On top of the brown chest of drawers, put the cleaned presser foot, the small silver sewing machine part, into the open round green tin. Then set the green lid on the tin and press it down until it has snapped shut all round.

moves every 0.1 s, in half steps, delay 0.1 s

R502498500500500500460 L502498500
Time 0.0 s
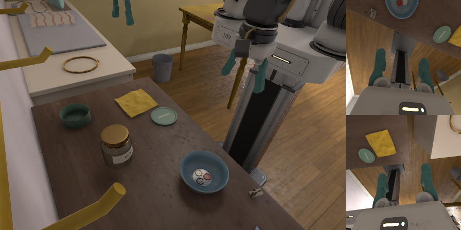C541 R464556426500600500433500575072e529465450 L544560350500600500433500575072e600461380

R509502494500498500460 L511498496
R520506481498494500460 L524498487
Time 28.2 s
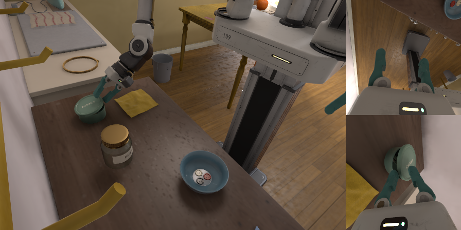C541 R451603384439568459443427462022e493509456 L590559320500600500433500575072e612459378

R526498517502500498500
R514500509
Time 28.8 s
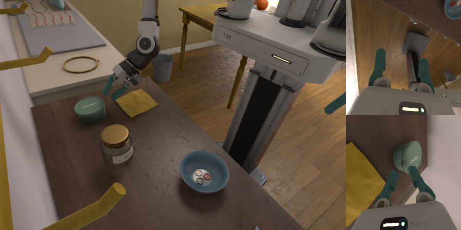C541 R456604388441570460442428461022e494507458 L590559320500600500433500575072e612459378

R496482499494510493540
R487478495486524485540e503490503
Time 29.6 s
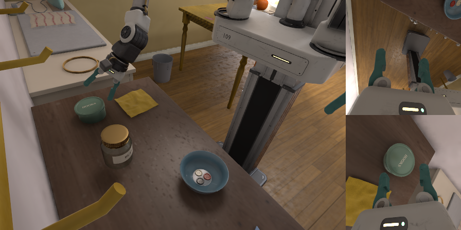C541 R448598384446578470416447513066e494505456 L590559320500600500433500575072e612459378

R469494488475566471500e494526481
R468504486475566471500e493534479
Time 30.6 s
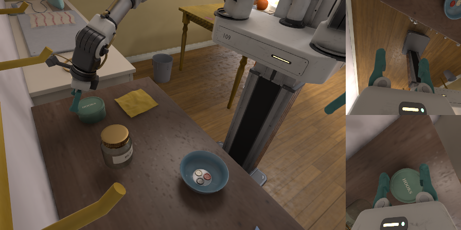C541 R432605377461592491474499597066e493525441 L590559320500600500433500575072e612459378

R500514502
R504506501
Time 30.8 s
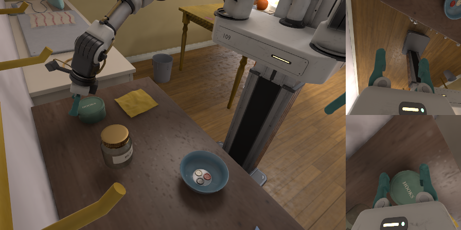C541 R431608377461592491477499597066e494527440 L590559320500600500433500575072e612459378

R509500502
R511498502
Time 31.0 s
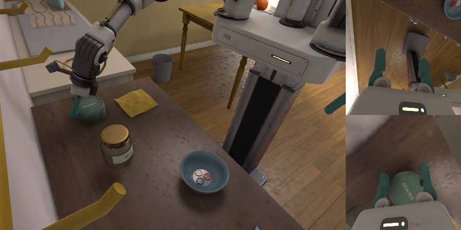C541 R432609377461592491477499597066e494528440 L590559320500600500433500575072e612459378

R511498504
R511498504
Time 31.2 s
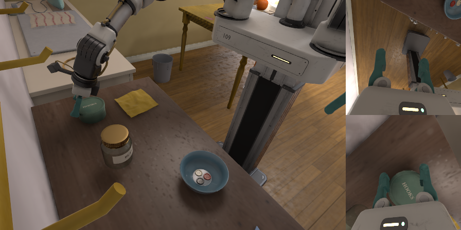C541 R432609377461592491476499597066e493527440 L590559320500600500433500575072e612459378

R507496503
R502492502
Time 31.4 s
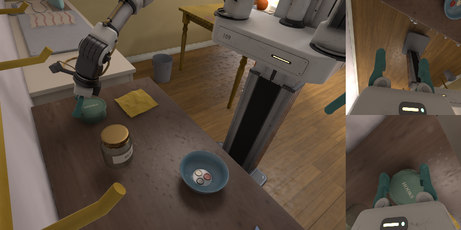C541 R434609377461592491476499597066e493527441 L590559320500600500433500575072e612459378

R500484502498500500474
R507476503
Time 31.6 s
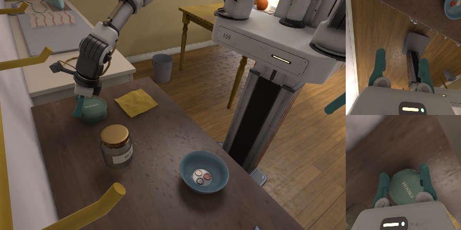C541 R434609377461592491476499597066e493526441 L590559320500600500433500575072e612459378

R517472504500500500500
R535478509
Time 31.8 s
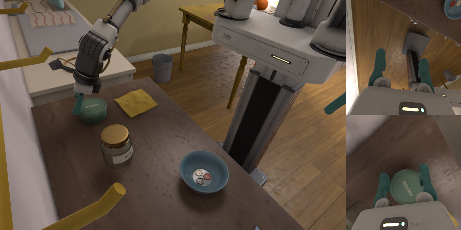C541 R434606377461591490476500597060e493524442 L590559320500600500433500575072e612459378

R546490513
R539502510
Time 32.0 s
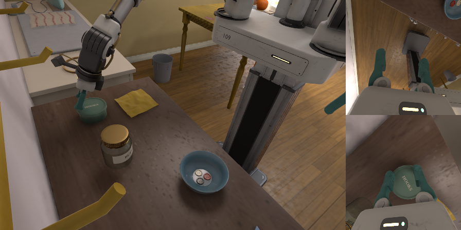C541 R437604378460591491476500597040e493521444 L590559320500600500433500575072e612459378

R522506508
R511506504
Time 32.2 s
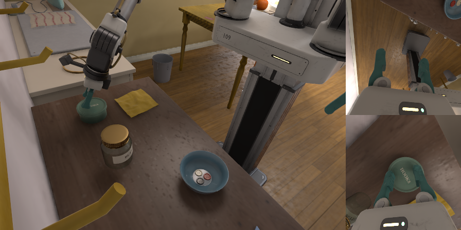C541 R442604379460591491476500597040e493518446 L590559320500600500433500575072e612459378

hold
hold
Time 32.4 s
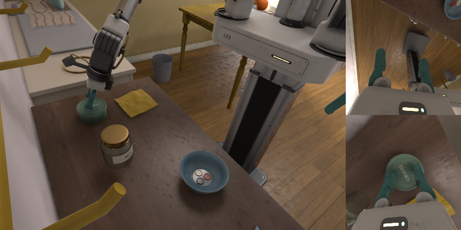C541 R442605380461591491476500597040e493518446 L590559320500600500433500575072e612459378

hold
R504502499
